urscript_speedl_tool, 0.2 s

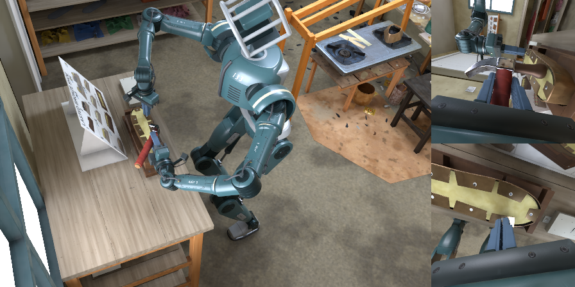R -204 1357 1288, 0 100 0, -80 0 60, 2. L -159 1309 1106, -39 -9 92, -11 99 4, 30. Base. Camera 1476, 5 77 64, 100 -7 0

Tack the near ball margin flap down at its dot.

speedl(in_tool([-0.004, -0.005, 0.021, 0.00, 0.00, 0.00]), a=5) # right
rq_move(255) # right
speedl(in_tool([0.000, 0.000, 0.000, 0.00, 0.00, 0.00]), a=5) # left
rq_move(255) # left
set_base([0.000, 0.000, 0.00])
